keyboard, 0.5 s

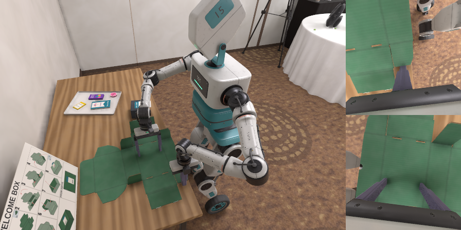R -138 936 773, 6 98 -18, -95 0 -31, 115. L 54 940 572, 3 100 -6, 95 -1 32, 0. Base. Camera 953, 0 65 76, 100 0 0

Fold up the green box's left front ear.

R> a2 r9 w3 L> d2 s6
